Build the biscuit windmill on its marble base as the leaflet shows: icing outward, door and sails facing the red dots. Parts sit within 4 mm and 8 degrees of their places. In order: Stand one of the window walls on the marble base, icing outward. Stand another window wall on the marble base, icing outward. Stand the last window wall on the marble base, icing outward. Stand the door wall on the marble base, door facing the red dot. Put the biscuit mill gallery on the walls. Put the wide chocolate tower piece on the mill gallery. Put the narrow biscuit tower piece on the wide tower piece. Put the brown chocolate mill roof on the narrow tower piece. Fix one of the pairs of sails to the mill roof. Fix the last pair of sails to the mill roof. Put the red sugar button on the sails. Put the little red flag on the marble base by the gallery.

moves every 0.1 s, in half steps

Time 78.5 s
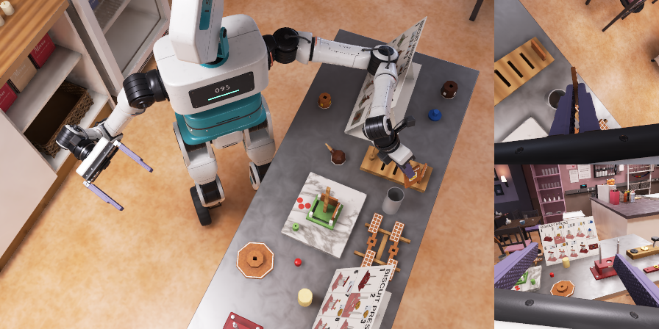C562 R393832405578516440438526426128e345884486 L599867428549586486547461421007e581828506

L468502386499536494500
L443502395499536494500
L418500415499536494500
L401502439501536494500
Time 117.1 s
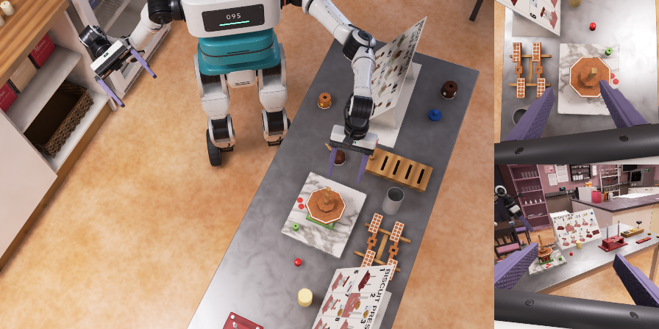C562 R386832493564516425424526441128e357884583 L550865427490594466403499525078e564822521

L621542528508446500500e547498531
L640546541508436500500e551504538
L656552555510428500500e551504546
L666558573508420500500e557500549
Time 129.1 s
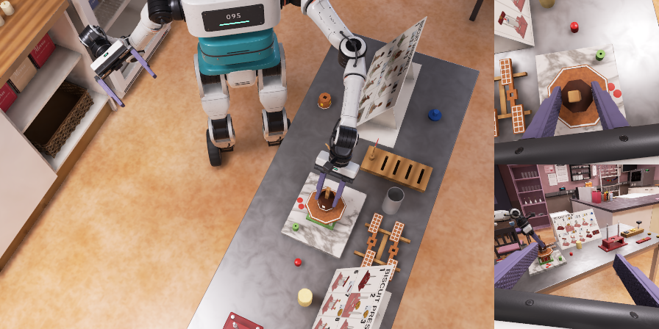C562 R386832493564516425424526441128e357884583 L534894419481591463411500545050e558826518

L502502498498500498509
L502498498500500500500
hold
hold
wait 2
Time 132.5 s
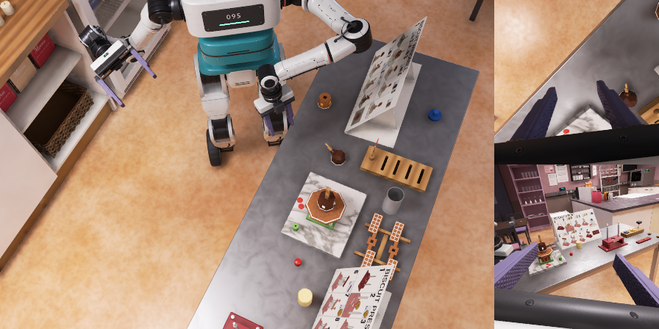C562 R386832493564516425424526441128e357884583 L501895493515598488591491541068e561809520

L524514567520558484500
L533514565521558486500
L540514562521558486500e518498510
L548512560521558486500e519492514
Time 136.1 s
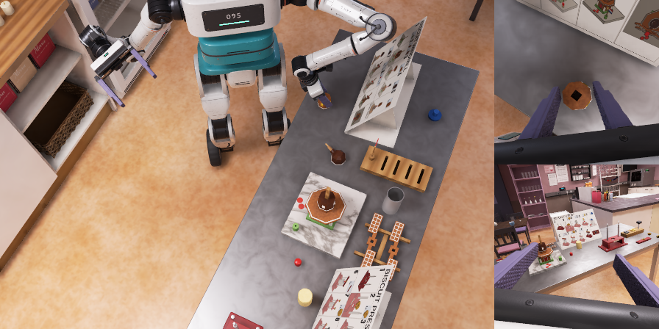C562 R386832493564516425424526441128e357884583 L546923541540591509522500402055e583823539

L500500500500500500497
hold
L500500500500500500497
hold
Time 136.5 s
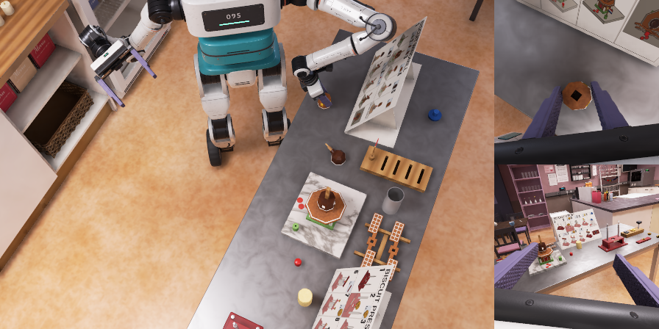C562 R386832493564516425424526441128e357884583 L546923541540591509522500402049e583823539

L500500500500500500497
hold
L500500500500500500497
hold
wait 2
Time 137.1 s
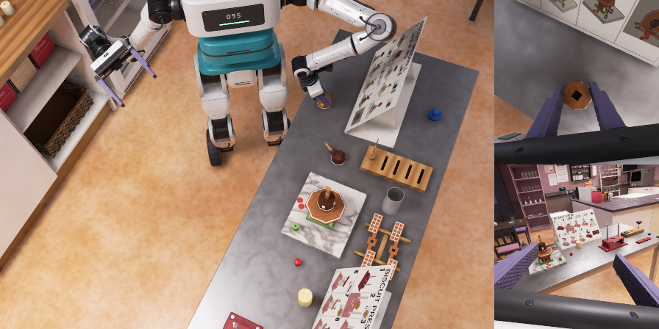C562 R386832493564516425424526441128e357884583 L546923541540591509522500402045e583823539

L501474496494488501500
L505448489486474499500
L510440472478460499500
L516444456471450500500
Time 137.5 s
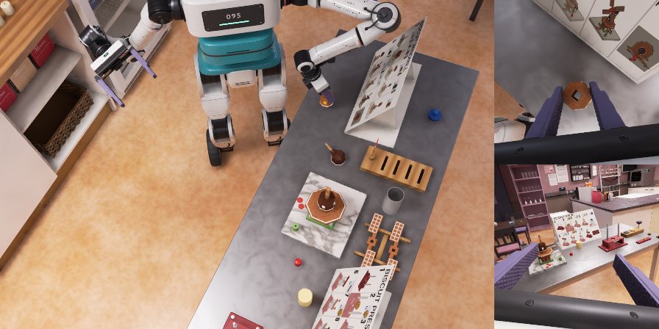C562 R386832493564516425424526441128e357884583 L548912536538592506544488411045e587818545

L522454447471444500500
L522464445471444500500
L522468445471444500500
L522472447471444500500
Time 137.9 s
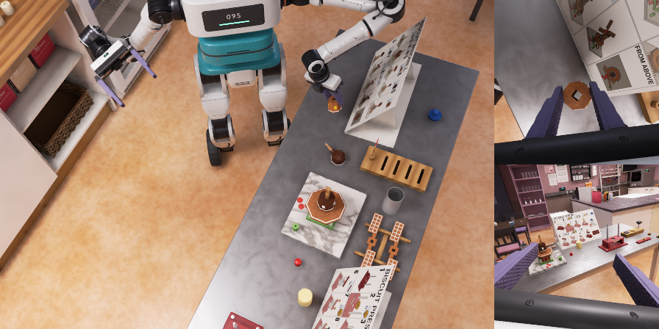C562 R386832493564516425424526441128e357884583 L553904524536593502577472443045e592815553

L518474447471444502500
L515476448471444502500
L515476450472444504500e502490509
L513476450472442504500
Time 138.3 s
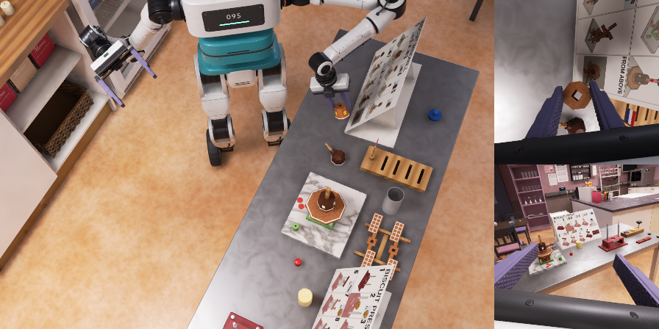C562 R386832493564516425424526441128e357884583 L556898513533594497594467489045e593814556

L509476451472442504500
L506476452474444507500
L506476452474444507500
L504476454474444507500
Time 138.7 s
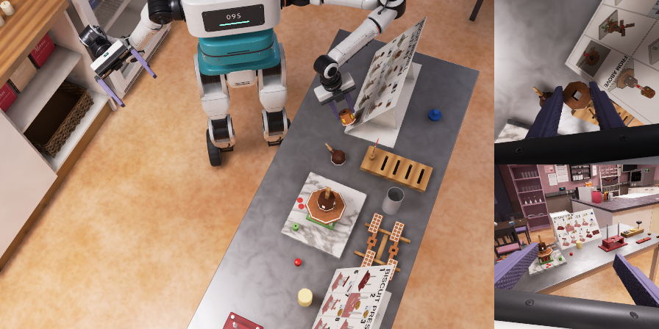C562 R386832493564516425424526441128e357884583 L558893502531595492589474537045e592813556

L500478455474442509500
L498478454473442510500e494490490
L498476452475444511500
L496474454475444511500
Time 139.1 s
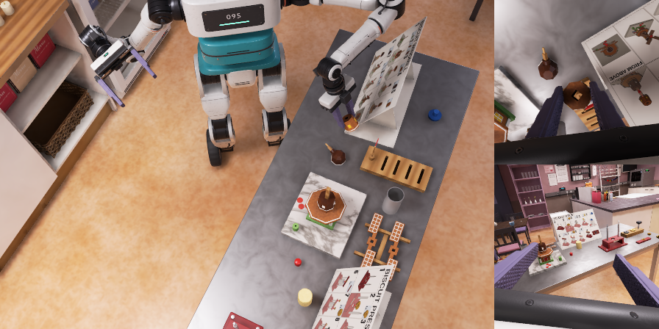C562 R386832493564516425424526441128e357884583 L558888492528595487565491576045e591811553

L493476456475442511500
L491476455477442511500
L491476455477442513500
L491478455476442515500
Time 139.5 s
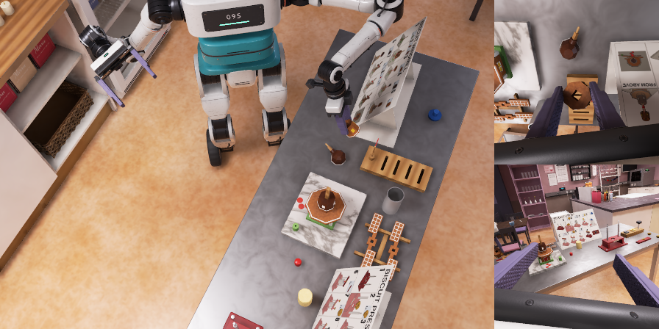C562 R386832493564516425424526441128e357884583 L556882482526595482525511596045e589810549

L489476455476442515500
L487474454478444516500e486486481
L485476456478444516500
L483476455478442516500
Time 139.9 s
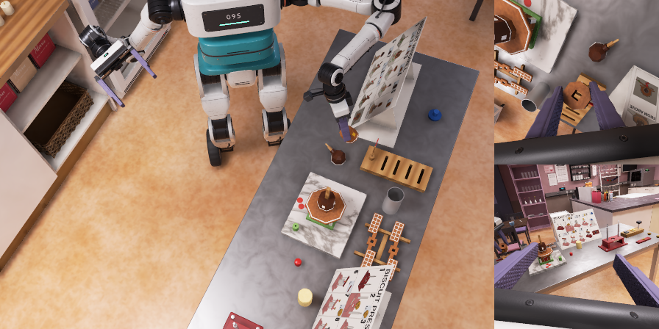C562 R386832493564516425424526441128e357884583 L553877472523595477479528594045e586808545

L481476457480442518500
L479474456479444520500
L477474456479444520500
L473474455481442520500
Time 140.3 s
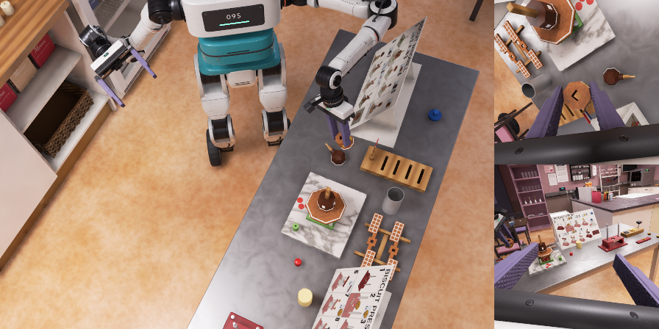C562 R386832493564516425424526441128e357884583 L548871462520594472437534570045e582808540

L471476457481442520500
L469476456481444520500
L467474456481444522500
L463472453483444523500e468486470
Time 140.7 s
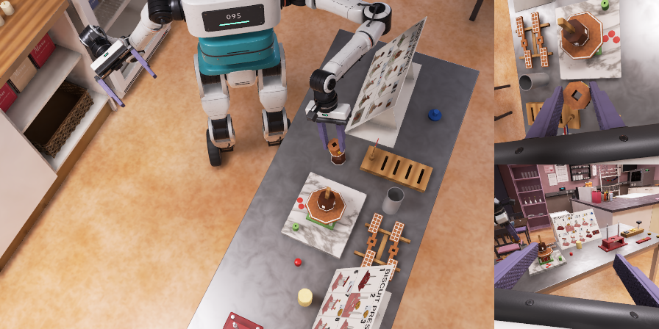C562 R386832493564516425424526441128e357884583 L541866452517593468409527531045e577807533

L462474451483444523500
L463476447482444525500
L467482437484444525500
L472492432486446526500
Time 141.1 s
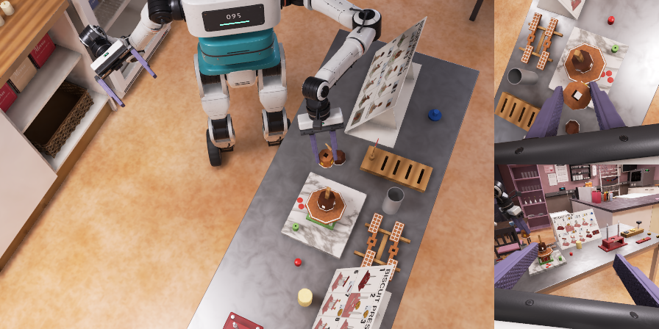C562 R386832493564516425424526441128e357884583 L533861439514592464401510486045e568805526

L483508439487458520500
L498518452491474512500
L504516472495488505500
L505506489
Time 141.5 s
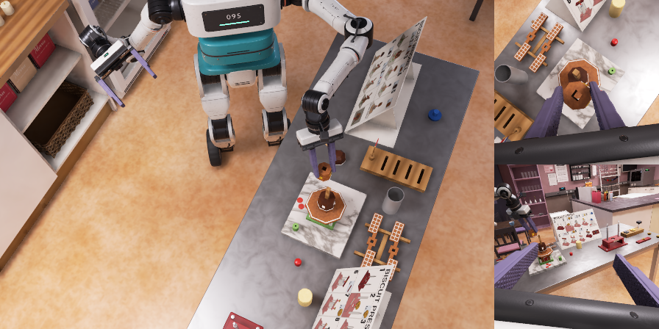C562 R387832493564516425424526441128e357884583 L532864430513591462405500468045e561808521

L503502497498500500500
hold
hold
hold
L504498482
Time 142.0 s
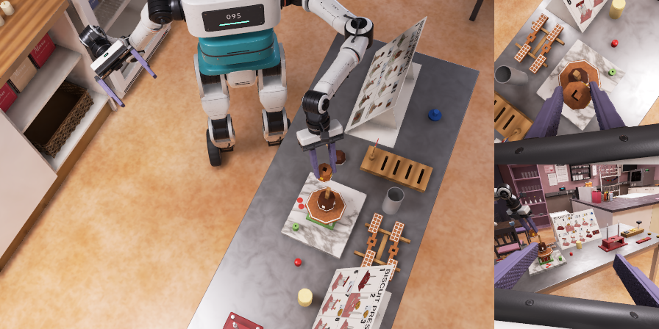C562 R386832493564516425424526441128e357884583 L533864430513591461405500469045e562808521

L510498463
L512500454
L512502455498500500500
L506506471
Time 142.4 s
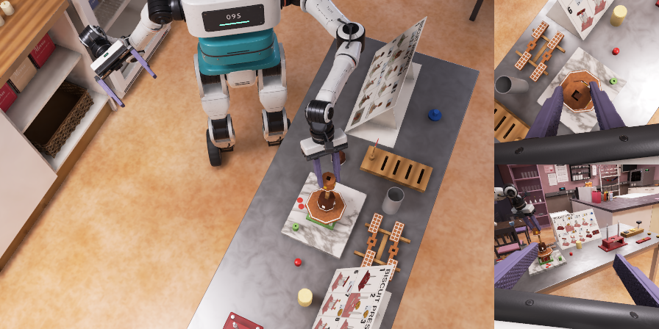C562 R386832493564516425424526441128e357884583 L535864422513591462405500469045e554809516

L503510488
L501506496
hold
hold
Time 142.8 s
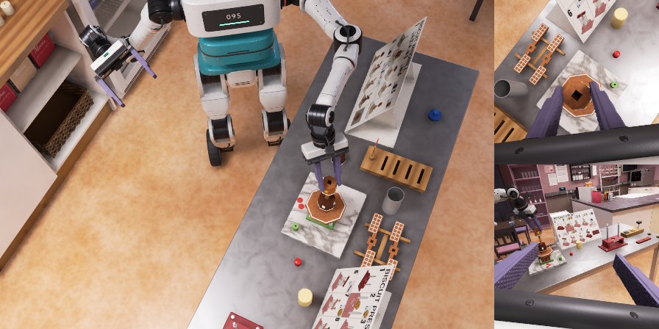C562 R386832493564516425424526441128e357884583 L536866419513591461405500469045e553810516

hold
L500500500
L500504500
L500508500
L500510500
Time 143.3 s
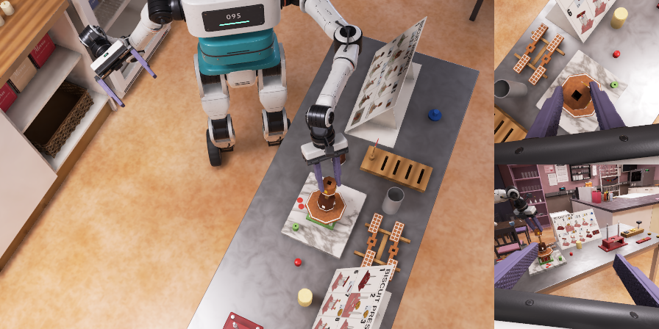C562 R386832493564516425424526441128e357884583 L536867419513591461405500469045e553811516

L500510500
L500510500
L500510502
hold
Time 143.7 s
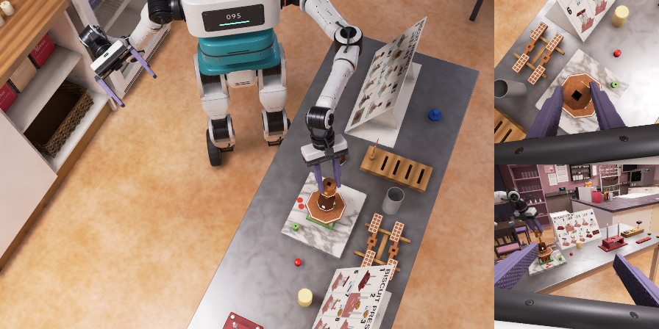C562 R386832493564516425424526441128e357884583 L536869419513591461405500469045e554812516

L500502500500500502500
hold
hold
L500522500
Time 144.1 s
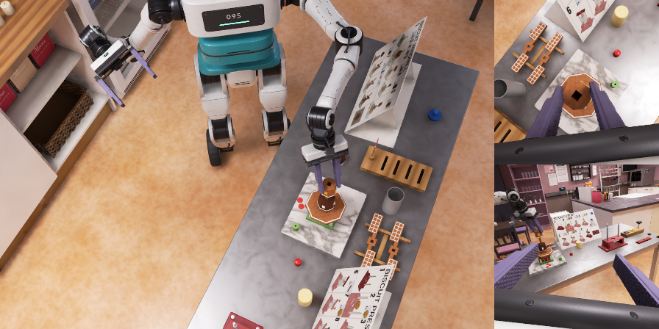C562 R386832493564516425424526441128e357884583 L536869419513591461405499469044e554812516

L500546500
L500556500
L500550500
L500536500
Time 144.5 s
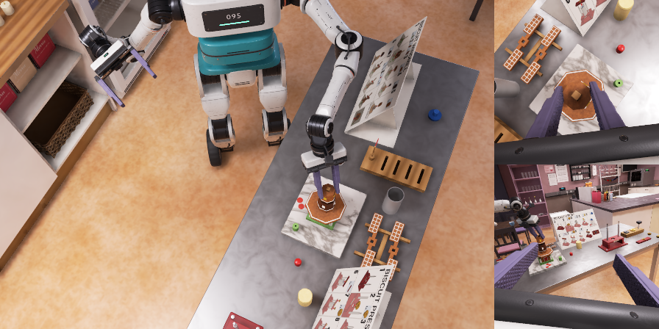C562 R386832493564516425424526441128e357884583 L536881419513591461405499469044e555817516

L498522500
L498510500
hold
hold
L500500502500500500518
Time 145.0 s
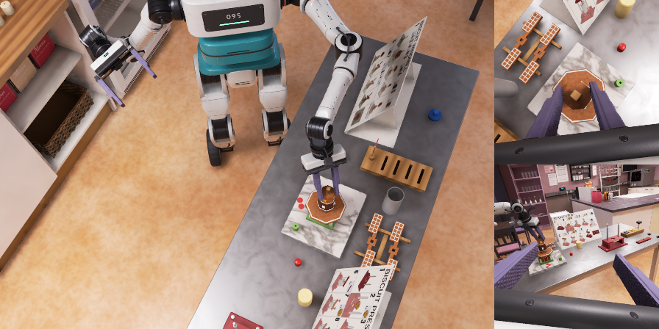C562 R386832493564516425424526441128e357884583 L536883419513591460405500469044e554818515

hold
hold
hold
L500500500
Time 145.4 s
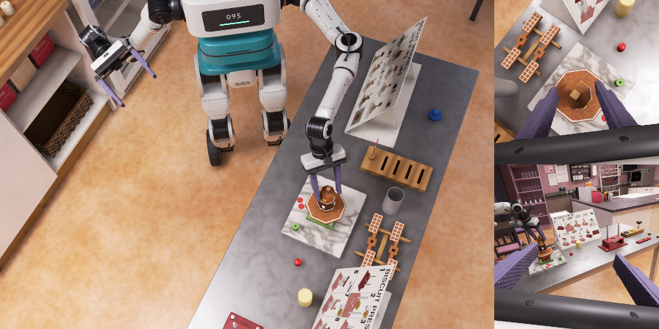C562 R386832493564516425424526441128e357884583 L536883419513591460405500469063e555818516

hold
L497490505
L494474517
L494458527500502500500
